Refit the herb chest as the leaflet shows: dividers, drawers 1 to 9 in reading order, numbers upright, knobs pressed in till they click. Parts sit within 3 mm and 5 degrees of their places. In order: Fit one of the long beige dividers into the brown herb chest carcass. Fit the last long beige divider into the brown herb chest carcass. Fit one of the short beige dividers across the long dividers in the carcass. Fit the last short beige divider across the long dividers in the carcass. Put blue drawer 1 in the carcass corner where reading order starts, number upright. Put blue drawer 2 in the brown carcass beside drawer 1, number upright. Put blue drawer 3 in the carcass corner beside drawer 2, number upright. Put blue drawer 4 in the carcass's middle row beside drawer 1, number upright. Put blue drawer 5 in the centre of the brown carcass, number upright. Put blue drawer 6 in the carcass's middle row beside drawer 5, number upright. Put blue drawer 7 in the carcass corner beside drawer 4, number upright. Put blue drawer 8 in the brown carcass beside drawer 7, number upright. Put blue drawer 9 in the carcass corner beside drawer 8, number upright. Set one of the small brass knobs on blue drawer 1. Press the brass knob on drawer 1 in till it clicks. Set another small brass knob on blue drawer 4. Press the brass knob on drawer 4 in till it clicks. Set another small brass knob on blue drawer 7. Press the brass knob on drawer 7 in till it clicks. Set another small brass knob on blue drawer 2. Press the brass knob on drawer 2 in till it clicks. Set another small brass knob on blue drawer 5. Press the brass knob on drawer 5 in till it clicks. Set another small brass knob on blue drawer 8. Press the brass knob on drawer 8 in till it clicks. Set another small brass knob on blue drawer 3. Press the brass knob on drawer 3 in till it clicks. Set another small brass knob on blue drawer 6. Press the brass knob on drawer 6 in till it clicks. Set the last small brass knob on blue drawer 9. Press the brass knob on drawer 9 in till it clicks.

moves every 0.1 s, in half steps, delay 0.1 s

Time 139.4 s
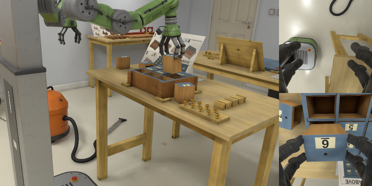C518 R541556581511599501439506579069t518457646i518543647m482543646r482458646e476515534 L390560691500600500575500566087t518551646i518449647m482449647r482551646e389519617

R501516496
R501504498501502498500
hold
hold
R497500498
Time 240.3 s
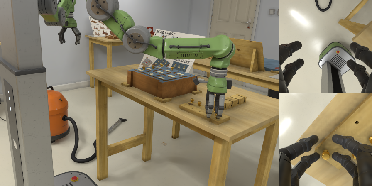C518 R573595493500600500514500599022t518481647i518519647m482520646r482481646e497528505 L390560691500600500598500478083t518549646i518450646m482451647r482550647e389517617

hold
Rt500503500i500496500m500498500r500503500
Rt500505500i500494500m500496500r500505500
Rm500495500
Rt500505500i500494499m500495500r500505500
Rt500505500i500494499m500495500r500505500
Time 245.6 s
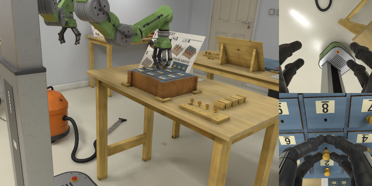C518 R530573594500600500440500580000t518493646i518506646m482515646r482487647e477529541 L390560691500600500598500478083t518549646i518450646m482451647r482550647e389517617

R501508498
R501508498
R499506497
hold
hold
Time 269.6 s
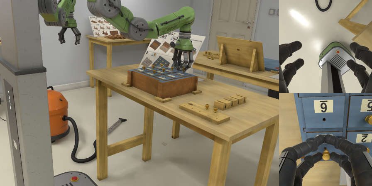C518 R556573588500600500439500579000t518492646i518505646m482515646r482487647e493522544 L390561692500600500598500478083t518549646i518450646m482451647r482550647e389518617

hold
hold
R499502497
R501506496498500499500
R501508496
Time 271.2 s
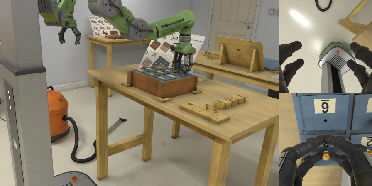C518 R556577587500600500439500580000t518492646i518505646m482515646r482487646e493523544 L390560691500600500598500478083t518549646i518450646m482451647r482550647e389518617

R499500497t500491501i500512501m500504500
Rt500495500
hold
hold
R498496499
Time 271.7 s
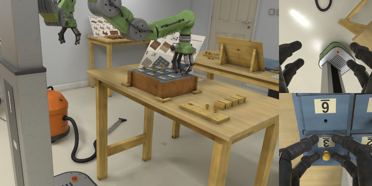C518 R556577587500600500439500580021t518481647i518519647m482519647r482481647e493523544 L390560691500600500598500478083t518549646i518450646m482451647r482550647e389518617

R497488498
R497480498t500503500i500496500m500497500r500503500
R498478499t500505500i500494500m500495500r500505500
R497480501t500505500
R498486499t500505500i500494500m500495500r500505500
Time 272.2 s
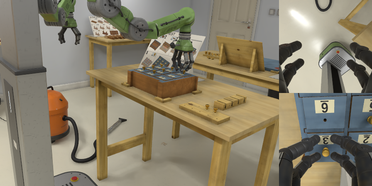C518 R556574588500600500439500580016t518484647i518516647m482517647r482483647e493522544 L390560691500600500598500478083t518549646i518450646m482451647r482550647e389518617

Rt500505500i500494500m500495500r500505500
Rt500505500i500494500m500495500r500505500
Rt500505500i500494500m500495500r500505500
R498504499t500505500i500495500m500495500r500505500
R498510499t500504500m500495500r500505500
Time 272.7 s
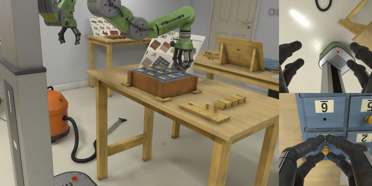C518 R556572588500600500439500580000t518492647i518507647m482509647r482491647e493522544 L390560691500600500598500478083t518549646i518450646m482451647r482550647e389518617

R499514497t500502499i500496498m500498499r500502499
R499516497t500505498i500491497m500494498r500505498
R498520496i500492496m500494497r500505498
R497522498i500492497
R498524496
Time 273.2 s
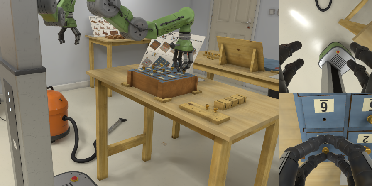C518 R556574588501600500439500580000t518494647i518506647m482508647r482495645e493522544 L389560691501600500598500478083t518549646i518450646m482451647r482550647e389518617

R498520496
R498512496t500504498i500493497
R498502496t500503498i500494497r500503500
R498492496t500499499i500499498m500498499r500499501
R498482496t500492499i500508499m500505499r500491501
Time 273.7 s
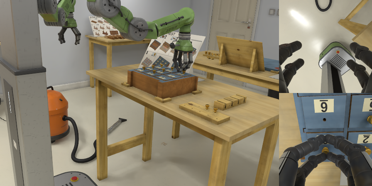C518 R556574588501600500439500580000t518493647i518506647m482508647r482495645e493522544 L390561692500600500598500478083t518549646i518450646m482451647r482550647e389518617

R498478496t500487500i500514500m500511500r500486501
R498480496i500514500
Rr500492501
Ri500504500
Ri500501500
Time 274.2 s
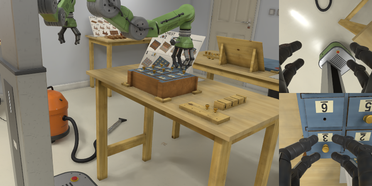C518 R556570588500600500439500580023t518480647i518520646m482519647r482481646e493521544 L390560691500600500598500478083t518549646i518450646m482451647r482550647e389518617

Rt500501500
R499498497
R500498486500504500500
R503498471500508500500
R508502445502516501500
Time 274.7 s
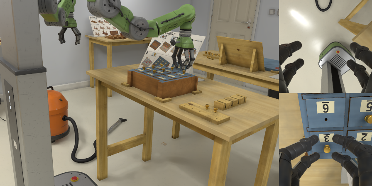C518 R556570586500600500441500581023t518481647i518520646m482519647r482481647e493521544 L390560692500600500598500478083t518549646i518450646m482451647r482550647e389518617

R513504422502524501500
R515504405500530500500
R519504395498532499500
R519506392500534500500
R519506392499534502500
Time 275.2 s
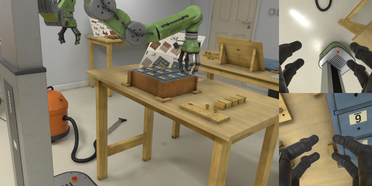C518 R560571564500600501462500593023t518481647i518520646m482519647r482481647e492526534 L390560691500600500598500478083t518549646i518450646m482451647r482550647e389518617

R519506392499534502500
R519506392498534499500
R517504394498532499500
R517506394499532502500
R518518397499532502500
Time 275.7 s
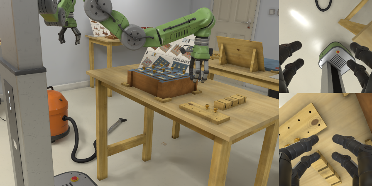C518 R566573535500600501493499600023t518481647i518520646m482519647r482481647e492528522 L390560691500600500598500478083t518549646i518450646m482451647r482550647e389518617

R517534406498530499500
R512554431498522499500
R506564458498514499500
R501556481
R498536496
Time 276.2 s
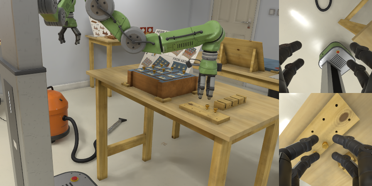C518 R569584517499600500513500599023t518481647i518520646m482519647r482481647e493530514 L390560691500600500598500478083t518549646i518450646m482451647r482550647e389518617

R499516502
hold
hold
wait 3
R497498501
hold
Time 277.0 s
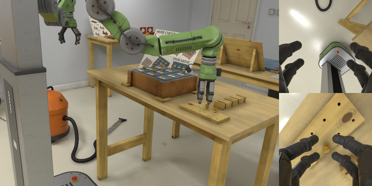C518 R569589517500600500513500599023t518481647i518520646m482519647r482481647e492531514 L390560691500600500598500478083t518549646i518450646m482451647r482550647e389518617

hold
hold
R498506499
R498514499
R498520499
R497522501
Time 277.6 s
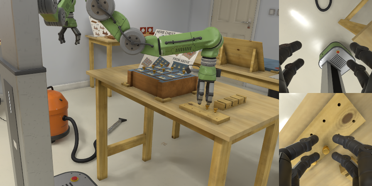C518 R569590517500600500513500599023t518481647i518520646m482519647r482481647e492531514 L390560691500600500598500478083t518549646i518450646m482451647r482550647e389518617

R498520499
R498514499
R498506499
hold
hold
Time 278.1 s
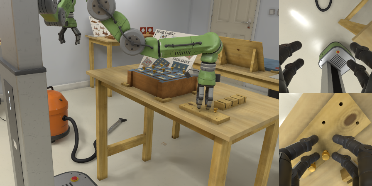C518 R569595517500600500513500599023t518481647i518520646m482519647r482481647e492532514 L390560691500600500598500478083t518549646i518450646m482451647r482550647e389518617

Rt500503500i500498500m500497500r500503500
Rt500505500i500496500m500495500r500505500
Rt500505500i500496500m500495500r500505500
Rt500505500i500496500m500495500r500505500
Rt500505500i500496500m500495500r500505500
Rt500505500i500496500m500499500r500501500
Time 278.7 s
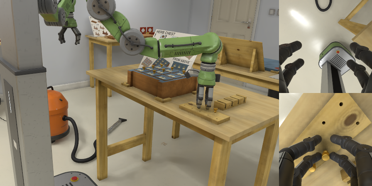C518 R569595517500600500513500599012t518487647i518516646m482515647r482485647e492532514 L390560691500600500598500478083t518549646i518450646m482451647r482550647e389518617

Rt500505500i500495500
Rt500505500i500495500m500500499r500500499
Rt500505500i500495500
Ri500495500
R498498499i500495500
R498488499i500498499m500498499r500502499
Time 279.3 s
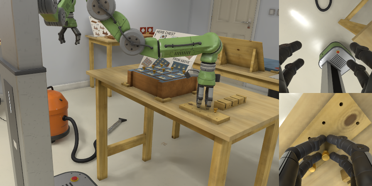C518 R569595517500600500513500599000t518495647i518509647m482515647r482485647e492532514 L390560691500600500598500478083t518549646i518450646m482451647r482550647e389518617

R498472499t500504498i500495497m500494498r500506498
R499452502
R494440508501498498500t500505498i500495498r500506498
R481446540500486500500
R466458573499472502500
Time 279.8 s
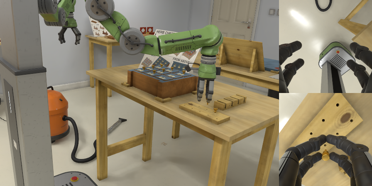C518 R569586518501600500513500599000t518496647i518508646m482514646r482486646e491531515 L390560691500600500598500478083t518549646i518450646m482451647r482550647e389518617

R460468593501466503500
R458474597502464501500
R456476598500462500500
R456474598500462500500
R458474597502464501500t500503498i500495498
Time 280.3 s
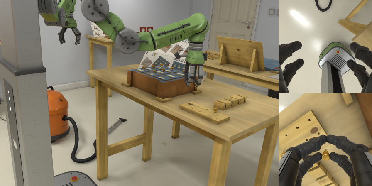C518 R559578541501600500483501599000t518496647i518509647m482514646r482486646e485532522 L390560691500600500598500478083t518549646i518450646m482451647r482550647e389518617

R458476597501464503500
R458476597501464503500
R457476594502464501500
R461480587502466501500i500496498
R466490573502472501500t500503498
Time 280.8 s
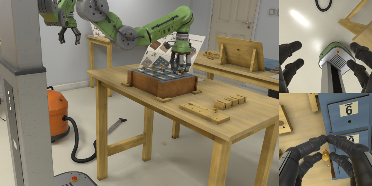C518 R548571567500600500451501587000t518496646i518508646m482514646r482486646e482530531 L390560691500600500598500478083t518549646i518450646m482451647r482550647e389518617

R479504546502482501500
R491516518
R499514502t500502499
R499506497503500499500
hold
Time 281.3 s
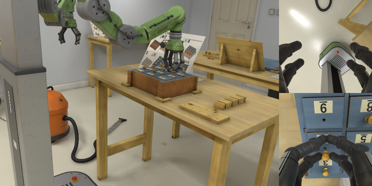C518 R543573578500600499439500580000t518496646i518508646m482514646r482486646e482529536 L390561692500600500598500478083t518549646i518450646m482451647r482550647e389518617

hold
hold
hold
R498502496
R499506494
R499508494
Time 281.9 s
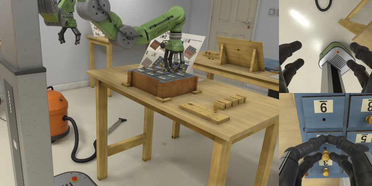C518 R543573578500600500439500580000t518495646i518508646m482514646r482486646e481530535 L390560691500600500598500478083t518549646i518450646m482451647r482550647e389518617

R499508497
hold
hold
hold
R499504497i500497499
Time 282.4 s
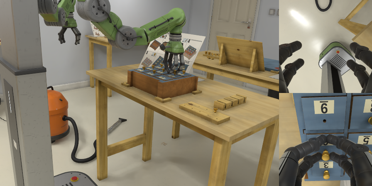C518 R543575578500600500439500580000t518495646i518508646m482514646r482486646e481530535 L390560691500600500598500478083t518549646i518450646m482451647r482550647e389518617

R499508497
R499510497
R498508499t500502499
R498504499t500498499i500501499m500497499r500503499
Rt500490500i500507500m500502500r500498500
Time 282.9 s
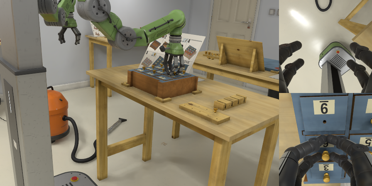C518 R543577578500600500439500580000t518495646i518508646m482514646r482486646e481531535 L390560691500600500598500478083t518549646i518450646m482451647r482550647e389518617

R499500497t500485500i500512500m500505500r500495500
Rt500487501i500511501m500505500r500495500
Rt500493501
R499496497i500502500
R499488497
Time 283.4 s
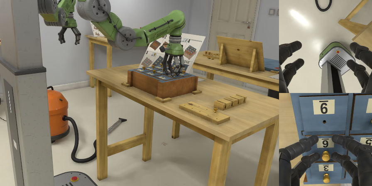C518 R543577578500600500439500580022t518481646i518519646m482518646r482482646e481531535 L390560691500600500598500478083t518549646i518450646m482451647r482550647e389518617

R499480497t500502500i500498500m500498500r500502500
R500476500t500505500i500496500m500495500r500505500
R500480500t500505500
R500486500t500505500i500496500m500495500r500505500
Rt500505500i500496500m500495500r500505500
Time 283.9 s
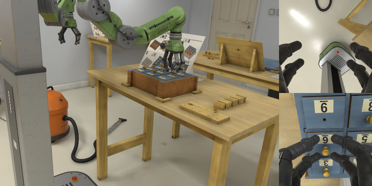C518 R543573578500600500439500580017t518484647i518517646m482516646r482484646e482530535 L390560691500600500598500478083t518549646i518450646m482451647r482550647e389518617

Rt500505500i500496500m500495500r500505500
R499500497498500499500t500505500i500496500m500495500r500505500
R499504497t500505500i500496500m500495500r500505500
R499510497t500505500i500496500m500495500r500505500
R499514497t500505500i500496500m500495500r500505500
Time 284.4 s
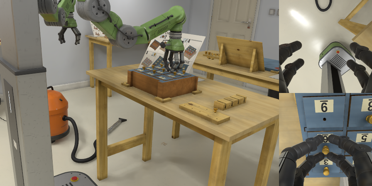C518 R543573578500600500439501580004t518491647i518512646m482509647r482491647e482530536 L390560691500600500598500478083t518549646i518450646m482451647r482550647e389518617

R499516497i500496500
R498522496i500495500
R498524496i500499499m500498499r500503499
R498526496t500505497i500495497m500493497r500507497
Ri500495497
